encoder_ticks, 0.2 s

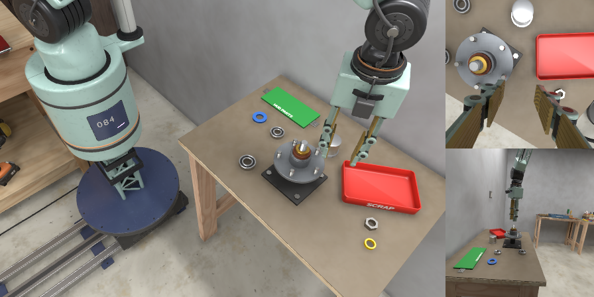R joints -24 39 98 0 42 -94, 766 328 200, 2 1 -100, 89 46 2, 54. Torso joints 143. Base. Camera 947 -194 805, -48 40 -78, 65 76 0
1775,2489,3161,2048,2527,982,54,143,0,0,2048

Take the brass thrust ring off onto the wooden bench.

1765,2453,3224,2051,2516,990,54,143,0,0,2048
